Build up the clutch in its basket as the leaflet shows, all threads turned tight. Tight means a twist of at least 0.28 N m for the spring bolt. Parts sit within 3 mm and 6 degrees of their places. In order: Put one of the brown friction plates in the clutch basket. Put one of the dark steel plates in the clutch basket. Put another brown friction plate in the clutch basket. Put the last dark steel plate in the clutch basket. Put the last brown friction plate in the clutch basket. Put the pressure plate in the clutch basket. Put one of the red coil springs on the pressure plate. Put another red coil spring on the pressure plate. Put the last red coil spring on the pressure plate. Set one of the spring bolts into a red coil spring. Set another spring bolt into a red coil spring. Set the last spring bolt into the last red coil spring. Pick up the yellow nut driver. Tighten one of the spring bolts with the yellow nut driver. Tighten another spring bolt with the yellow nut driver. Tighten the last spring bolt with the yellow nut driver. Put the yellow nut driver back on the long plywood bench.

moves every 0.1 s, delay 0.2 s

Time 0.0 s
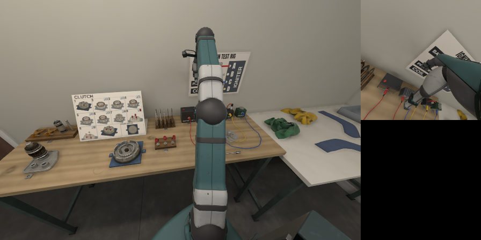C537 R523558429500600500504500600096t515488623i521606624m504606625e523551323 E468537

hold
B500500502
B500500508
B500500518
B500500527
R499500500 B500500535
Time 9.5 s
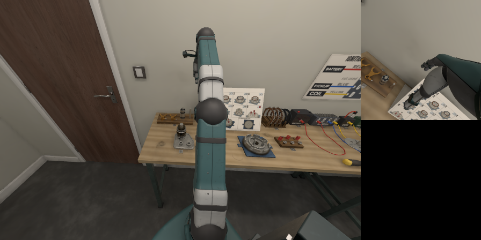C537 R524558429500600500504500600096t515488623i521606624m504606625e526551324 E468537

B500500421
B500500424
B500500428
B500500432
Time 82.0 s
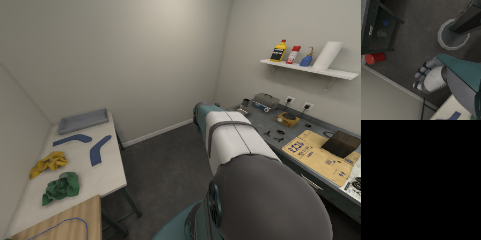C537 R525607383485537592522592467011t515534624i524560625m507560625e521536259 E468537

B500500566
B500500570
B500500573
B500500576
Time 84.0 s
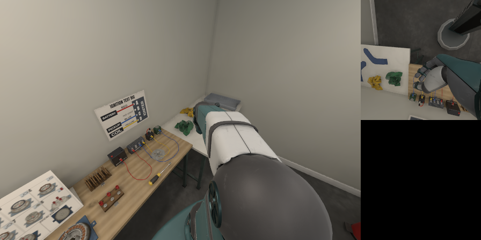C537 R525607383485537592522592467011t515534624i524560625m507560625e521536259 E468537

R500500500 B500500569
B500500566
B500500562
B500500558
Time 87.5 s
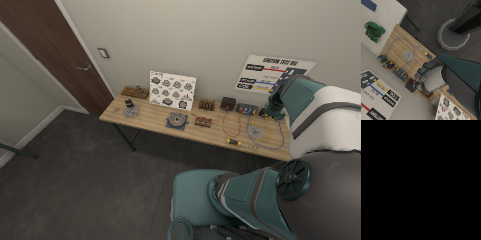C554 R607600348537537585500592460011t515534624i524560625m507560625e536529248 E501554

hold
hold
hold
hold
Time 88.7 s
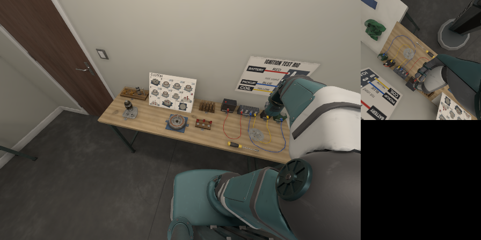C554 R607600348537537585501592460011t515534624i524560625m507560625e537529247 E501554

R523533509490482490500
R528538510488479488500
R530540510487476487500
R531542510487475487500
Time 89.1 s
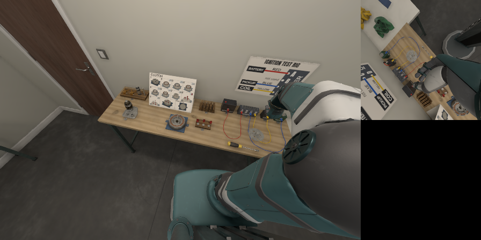C554 R615612352523544587522585452011t515534624i524560625m507560625e546528259 E501554

R531542510487475488500
R531542511487474489500
R531541511487473489500
R531542511487472489500
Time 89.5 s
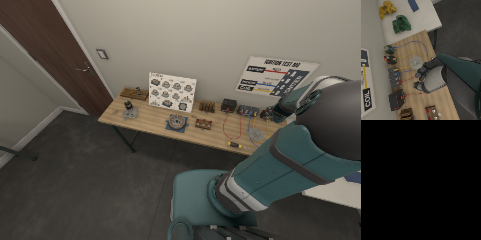C554 R626630356500558581555568451011t515534624i524560625m507560625e561531276 E501554

R531542511487472489500
R530542512487472490500
R530541513487471490500
R530541514487470490500
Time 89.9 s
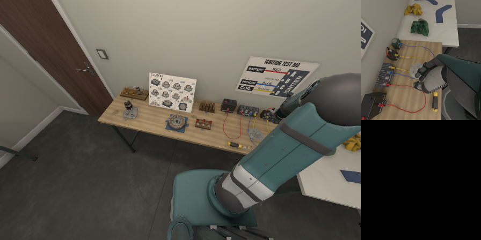C554 R638649361479575563581549468011t515534624i524560625m507560625e577541290 E501554

R529542513488470491500
R527543513488471491500
R525543512490473492500
R519543509492479494500
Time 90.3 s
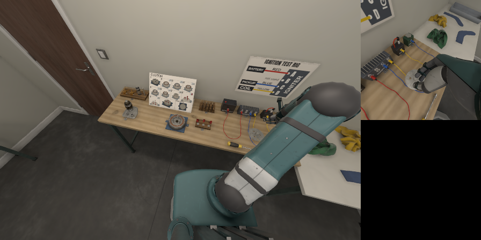C554 R650668366468588535594534500011t515534624i524560625m507560625e592557301 E501554

R512541506495487496500
R505531503498494498500
R501519500
R500509500
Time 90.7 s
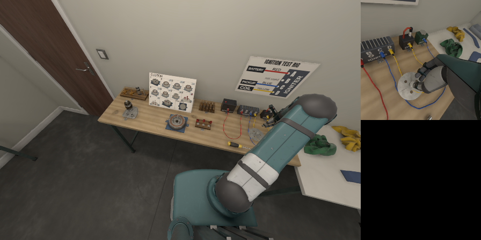C554 R657686369467593516593529523011t515534624i524560625m507560625e600571307 E501554

hold
R500501500
hold
hold
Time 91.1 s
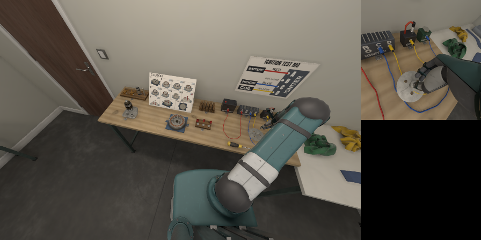C554 R657690369468593516593528523011t515534624i524560625m507560625e600572308 E501554

hold
hold
R500505500t500488500i500512500m500512500
R499510499
R499514499500499500500t500491500
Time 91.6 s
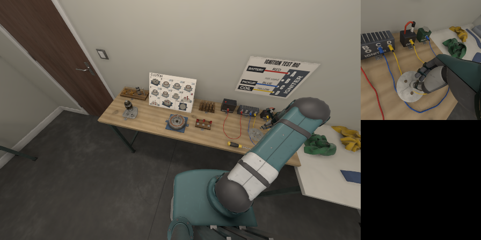C554 R657691369468593516593528523016t515531625i524562625m507563625e601573308 E501554

R500514500
R500514500
R499514499
R499515499
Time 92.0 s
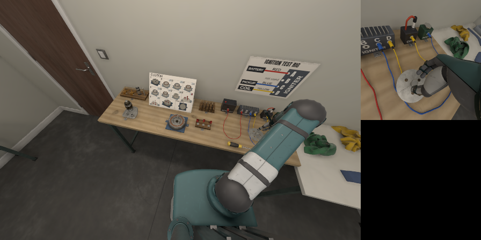C554 R657697369468593516593528524034t515522625i524571625m507571625e602577309 E501554

R500516499500499499500
R500516500
R500516500500500500500
R500514500
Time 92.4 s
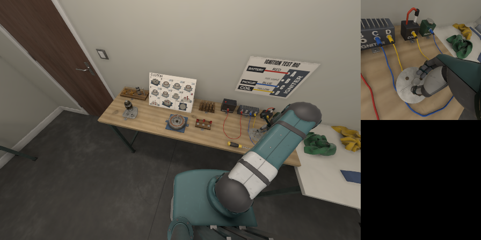C554 R657704368468593515593528524034t515522625i524571625m507571625e604581311 E501554

R500512499
R500507500
hold
hold
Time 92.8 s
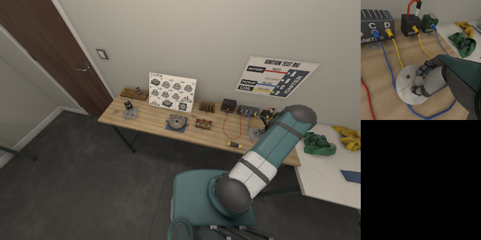C554 R657708368468593516593528524034t515522625i524571625m507571625e605585312 E501554

hold
Rt500506500i500496500m500495500
hold
Rt500506500i500496500m500495500
Rt500505500i500496500m499500500
Rt500505500i500496500m500501500
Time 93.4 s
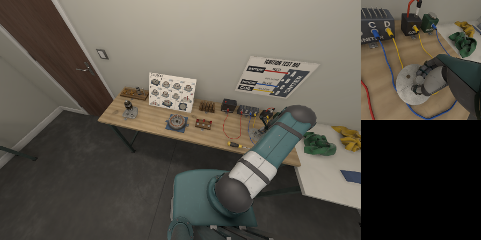C554 R657709368468593516593528524026t515527625i524568625m507568625e605585312 E501554

Rt500499500i500495500
Ri500495500
Rt500506498i500499499m500498499
Rt501513497i499498499m500495499
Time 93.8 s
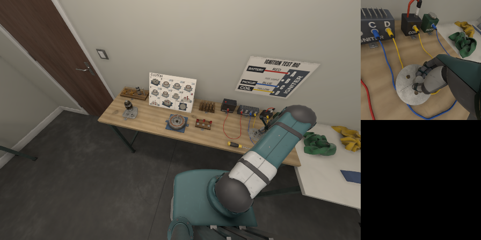C554 R657708368468593516593528524022t515529625i524564626m507568625e605585312 E501554

Rt501513497m500495499
Ri499496499
Rt501512497i499494499m499494498
Rt502514496i499493498m499493497
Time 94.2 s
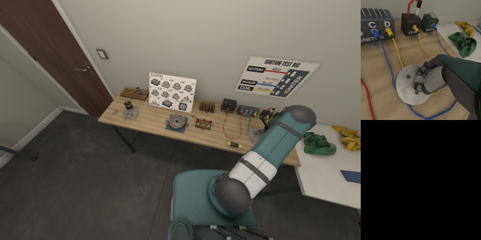C554 R657709368468593516593528524019t515532624i524564625m507567625e605585312 E501554

hold
R500500500499497499500t502515496i499493498m500492498
R500500501497491497500
R499499502495484496500
R498499503494480494500
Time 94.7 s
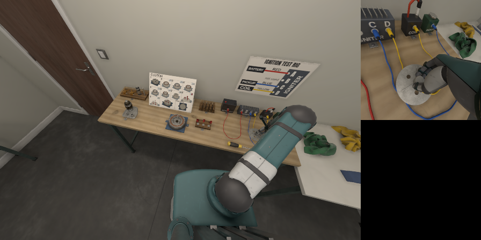C554 R657709368469594514592527527018t515532624i524563625m506567625e605585312 E501554

R498500503494478492500
R498499502495477491500
R498499502496480491500
R498500501497485493500t499513496m500493497
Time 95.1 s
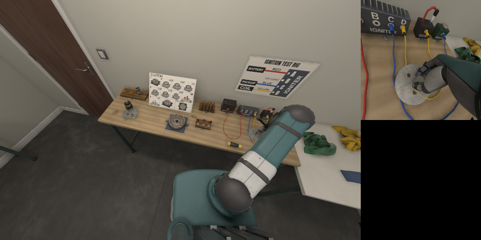C554 R657708368477597497583521552017t516533625i524563625m506566626e604585313 E501554

R498500501498490495500
R499500500499494497500
hold
R500500500
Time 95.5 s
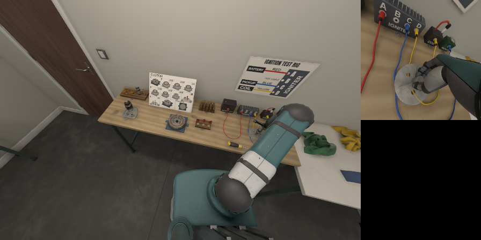C554 R656708369488599489572516567017t516533624i524563625m506566625e603584313 E501554

hold
hold
hold
hold
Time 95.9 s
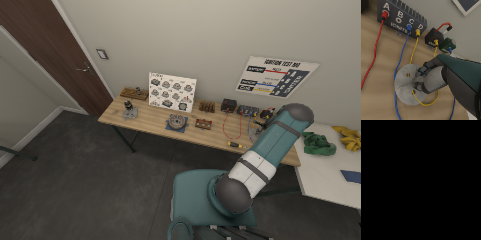C554 R656708369489599489572516568017t515533624i524563625m506567626e603584313 E501554

Rt500515495i499492498m500491496
R500499500t500516494i499492497
R500492500
R500482500m500490496
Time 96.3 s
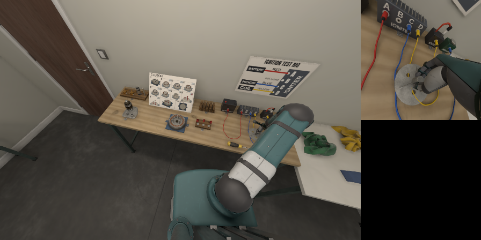C554 R656708369489599489572516568016t515533624i524563625m506566625e603584313 E501554

R500468500t502517494
R498458500
R489454502500498500500t502519493i498491497m499488495
R477458504500496500500t503522492i498490497m499487495
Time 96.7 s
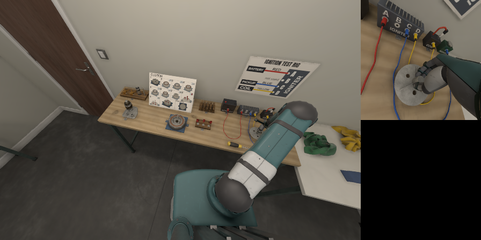C554 R656699369489599489572516568016t514534624i524562625m507567625e600575310 E501554

R463472507500494500500t503523491m499486494
R454486509499492500500i498489496
R449495511499491500500
R448498511500491500500
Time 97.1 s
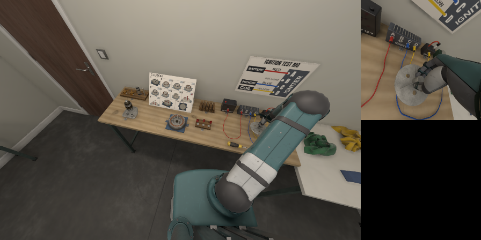C554 R644684371490599489567515573015t514534624i524562625m506567625e591563309 E501554

R447500510500490500500
R447500510499490500500
R446500511499490501500
R447500512500490500500
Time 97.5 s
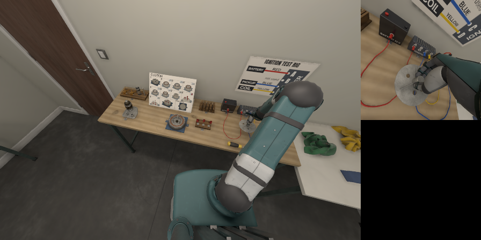C554 R622684375492599487556515582015t514534624i524562625m506566625e581558312 E501554

R447500511500489500500
R446500510500489500500
R446500510500489500500
R446500511500488500500
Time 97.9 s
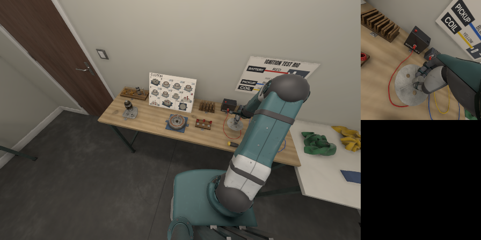C554 R600684379495599486542515589015t514534624i524562625m506566625e571555314 E501554

R446500511500488500500
R446500511500488500500
R446500510500488500500
R446499510500488500500
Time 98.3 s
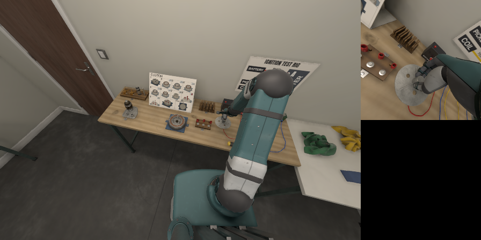C554 R578684383498599485526515595015t514534624i524562625m506566625e561554317 E501554

R446499510500488500500
R446500510500488500500
R446500510500489500500
R446500510500489500500
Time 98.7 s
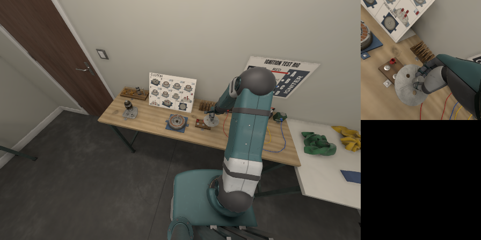C554 R556684387501599484507515599015t514534624i524562625m506566625e550554319 E501554

R446500510500489500500
R446500509500489500500
R446499510500489500500
R446500509500489500500
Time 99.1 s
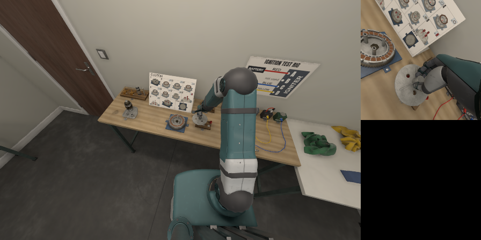C554 R533685392504599485491516598015t514534624i524562625m506566625e540556321 E501554

R446500509500490500500
R447500509501490500500
R451500508501491500500
R456500507500492500500
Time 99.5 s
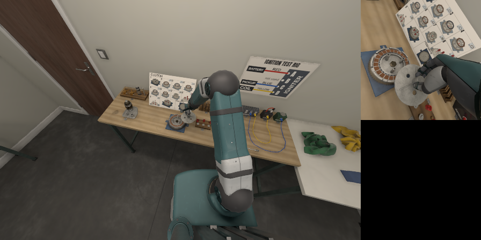C554 R511685396506599485475516595015t514534624i524562625m506566625e529560323 E501554

R470502505500495500500
R484505502501497500500
R493505500t503522492m500485493
hold
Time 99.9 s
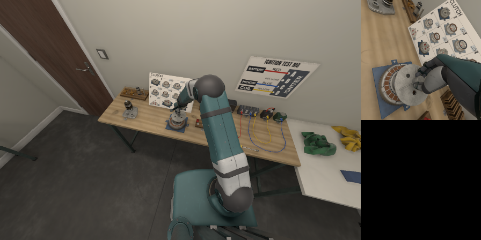C554 R496686399508599486465516592015t514534624i524562625m506566625e523564324 E501554

hold
R500499500
hold
hold
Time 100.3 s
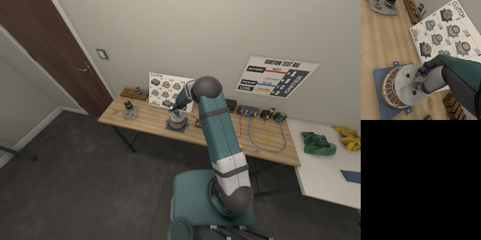C554 R494687399508599487464515592015t515534624i524562625m506566625e522565325 E501554

hold
R499502497500502501500
R498504494500503502500
R498505492501503502500
R498505493501502502500
R499505496
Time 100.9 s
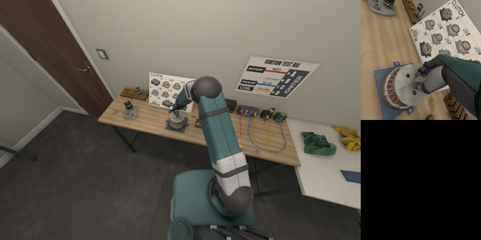C554 R493688397506599486467515593015t515534624i524562625m506566625e522565324 E501554

R500506498
R500507499
R500508500
R500510500
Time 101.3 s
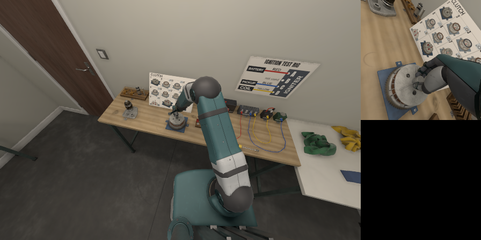C554 R493691396504599487468514594015t515534624i524562625m506566625e521566325 E501554

R500512500
R501512500
R501510500
R500506500
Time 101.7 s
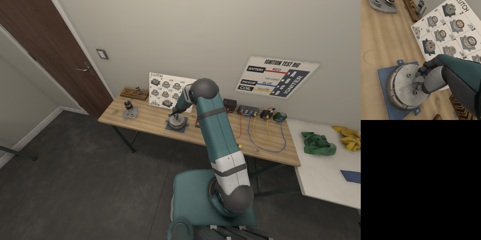C554 R493696396504599487468514594015t515534624i524562625m506566625e521570327 E501554

hold
hold
Rt503517494i498492497m500489495
Rt501506498i499497499m500496498
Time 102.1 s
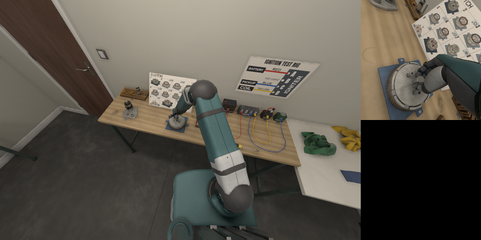C554 R493698396504599487468514594016t515534624i524562625m507566625e520571328 E501554

Rt500499500i500501500m500501500
Rt500497500i500503500m500503500
R500500500500501500500t500495500i500505500m500505500
Rt500491500i500507500m500506500
R501500500500500500500t500493500i500505500m500503500
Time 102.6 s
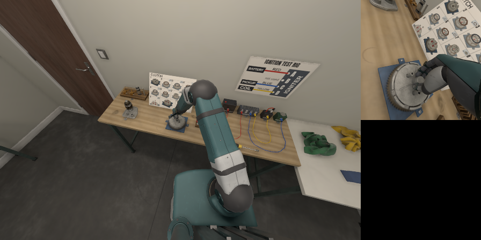C554 R493698396504599487468514594023t515530624i524565625m507570625e520571328 E501554

Rm500498500
R500499500t501499500
R500494500
R500487500i500500501
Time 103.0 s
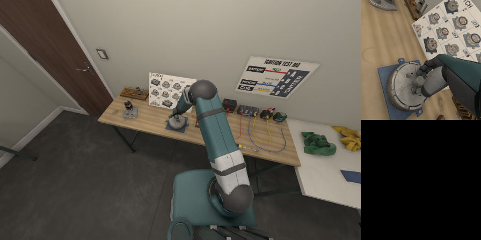C554 R493698396504599487468514594032t515523624i524570625m507571625e520571328 E501554

R500480499
R500476499
R500479500
R500484500
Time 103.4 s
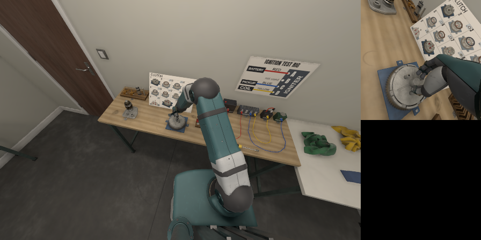C554 R493690396504599487468513594032t515523624i524570626m507570625e521565325 E501554

R501492500
hold
R500500500
hold
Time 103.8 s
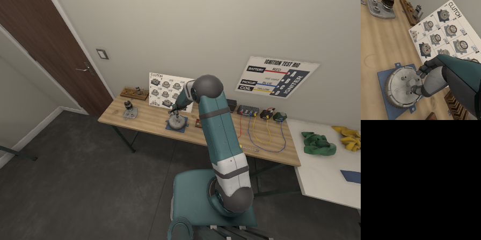C554 R493686396504599487468514594032t515523624i524570626m507570625e522563323 E501554

hold
Rt500496501i500506501m499497498
Rt500486502i498517502m498484487
Rt500474501i495526500m499474468
Rt501473499i494526498m501479459
Rt500479496i494518496m501491470
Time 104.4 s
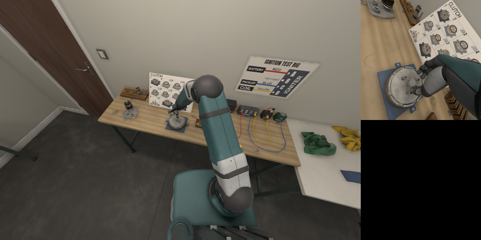C554 R493686396504599487468514594041t515514626i523583628m505558616e522563323 E501554

Rt500489497m501500484
Rm500500493
Rm500500496
hold
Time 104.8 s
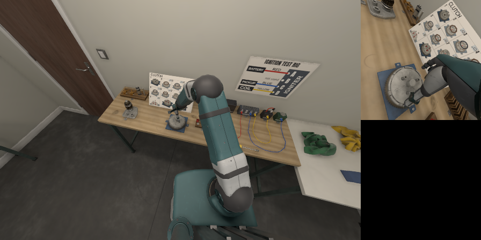C554 R493686396504599487468514594071t515489623i516605624m506544578e522563323 E501554

hold
hold
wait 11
R509500499501505502500t500513502i499485502
R521501498502511505500t500517502i499482502
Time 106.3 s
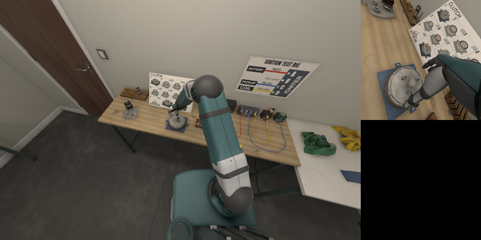C554 R493686396504599487468514594072t515488623i516605624m506543575e522563323 E501554

R534501496504519509500t500515501i500485501
R544501495506524512500t500510500i500489500
R549502494506527513500t500509500i500489500
R551502493507528514500t500512500i500488500
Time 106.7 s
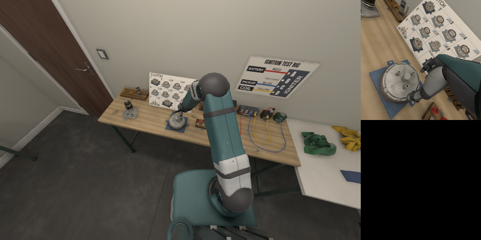C554 R505687395489599494492506600044t515506625i515586626m506543575e529560322 E501554

R552502493508528515500t500510500i500488500
R553502493508527515500t500509500i500494500
R553503493508526515500t500509500i500494500
R553504492509526515500t500501499i500495499m500500499
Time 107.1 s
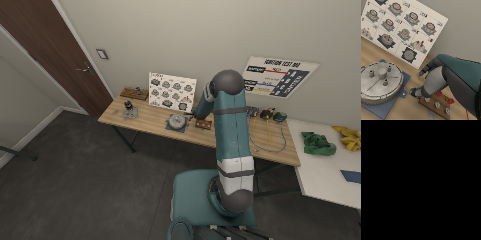C554 R526687392468594514533497594025t515518625i515572626m506543575e539558323 E501554

R553504492510526515500t500509498i501486497m500500498
R552505492510525515500t500505499i500496499m500501500
R550508492511524515500t501512498i501491498m500500498
R544512493510521513500t500499500i500503501m500500501
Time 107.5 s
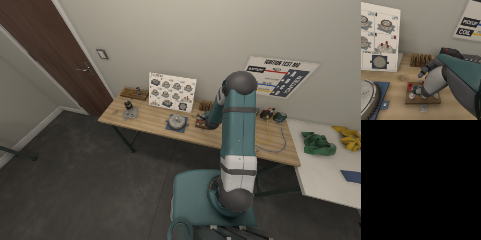C554 R547688390458581541567497574012t515526624i516562624m506543573e551562326 E501554

R527515496506512508500t499497501i499506502
R511515499503505503500
R503511499
R501505499
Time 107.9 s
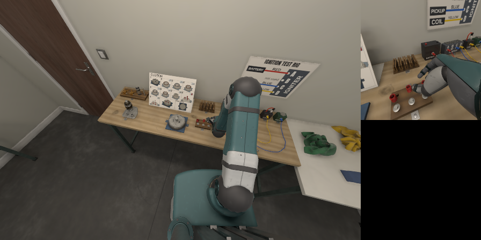C554 R559693389458571557581500559014t515526624i515567626m506543574e558571331 E501554

R501501500
hold
hold
hold
hold
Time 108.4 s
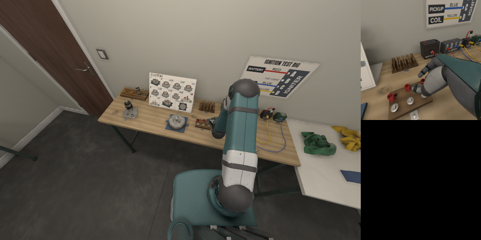C554 R559695389458571557581500559015t515525624i515567626m506543574e558572332 E501554

R497505504500499500500
R493511508500498500500
R490516512500497500500
R489518514500497500500
R491515512500498500500
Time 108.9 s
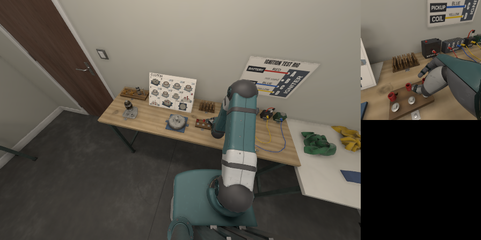C554 R557698391457571556580500561015t515525624i515567626m506543574e557576334 E501554

R493512510500498500500
R494510507
R495507506500499500500
R497504503
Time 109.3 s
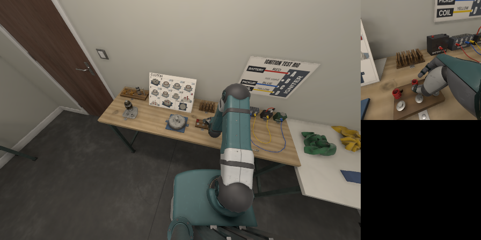C554 R554704396455571555577500563015t515525624i515567626m506543574e555582337 E501554

R499501501
R500500500
hold
Rt500506500i500493500
hold
